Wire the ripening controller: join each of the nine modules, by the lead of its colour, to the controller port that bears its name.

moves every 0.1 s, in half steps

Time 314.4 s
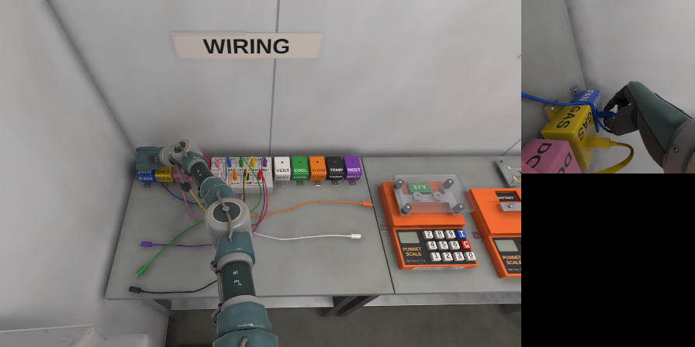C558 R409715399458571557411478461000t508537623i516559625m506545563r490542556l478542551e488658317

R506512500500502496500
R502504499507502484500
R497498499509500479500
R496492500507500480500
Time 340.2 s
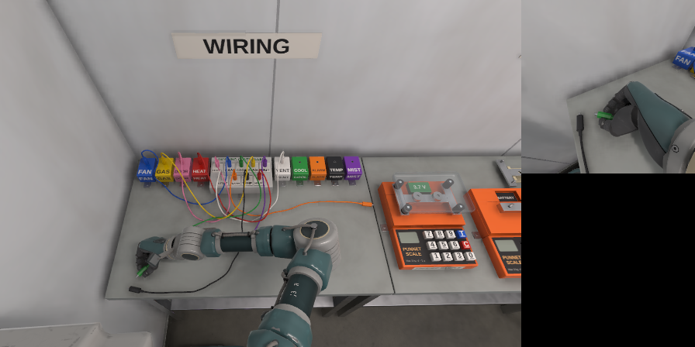C558 R421726311456577454428500569005t516531624i516558626m507543574r490540566l479539560e537664307

Rt501521493i503482492m500500497r500500497l500500497
Rt502528488i505475487l501500497
Rt502526489m500500497r500500497
Rt502527489i505475488m500500497r500500497l501501497
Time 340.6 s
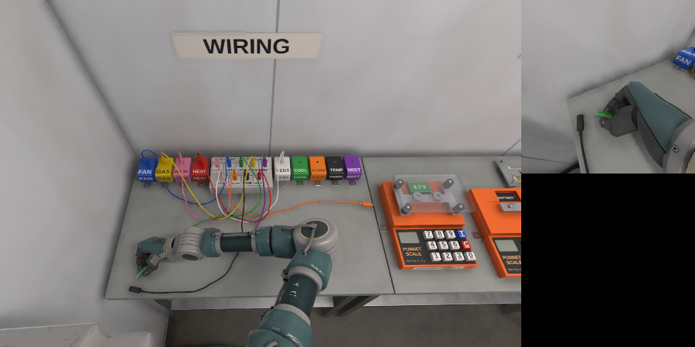C558 R421726311456577454428500569001t516533624i516556625m507544570r490540562l479539557e537664307

Rm500500497
Rm500500497r500500497l500500498
R499498498m500500497r500500497l500500498
R499492498
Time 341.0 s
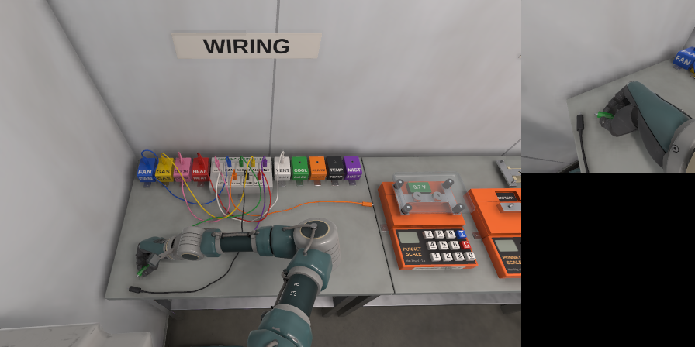C558 R421726311456577454428500569001t516534624i516556625m507544567r490540559l479540553e537664307

R498484496t502524491i504477490m500500497r500501498l500501498
R498480496t501515495i502485494m500500497r500501498l500501498
R499486498t501511497i502488496
Rm500501498r499501499l500501499
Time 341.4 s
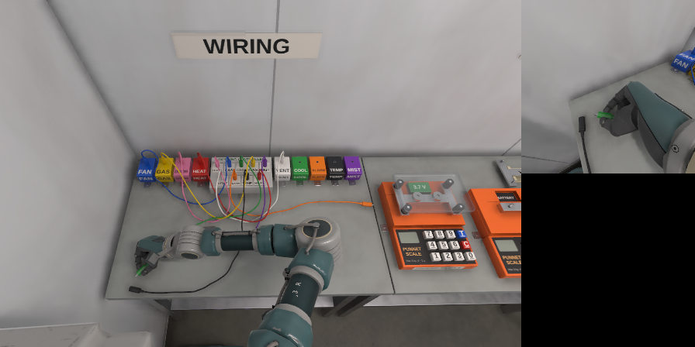C558 R421723311456577454428500569002t515533624i516557625m507544564r490541557l479541551e537663307

R497498499
Rt502513496r500502499
R497496499
R502476499
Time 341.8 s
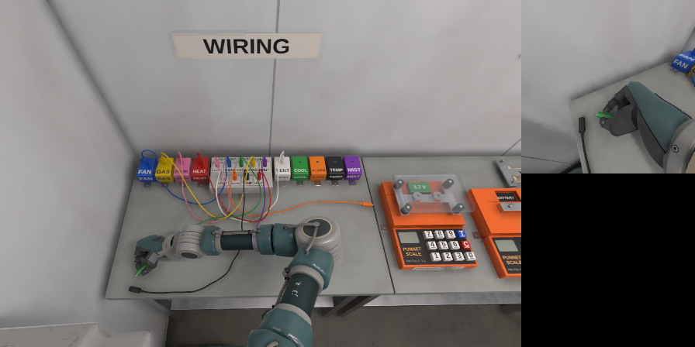C558 R421722311456577454427500569003t516533624i517557626m507545563r490542556l478541551e537662308

R510454503502500499500
R525430509507498497500e528440506
R543418515517494493500
R560418519525488492500t502514496i502487495r499501500
